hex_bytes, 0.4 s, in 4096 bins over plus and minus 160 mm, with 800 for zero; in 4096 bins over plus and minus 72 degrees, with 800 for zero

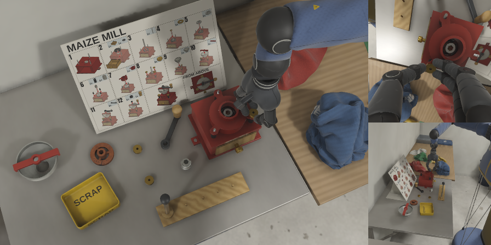R 176 1072 490, 0 100 -1, -57 1 82, 13, tips 0 -19 176, 15 16 177, -15 17 177. Base. Camera 1213, -1 92 40, 100 1 0

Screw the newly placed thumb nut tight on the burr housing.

7FA8067F38027FC772E0D80074E83880088281B800892827800800800
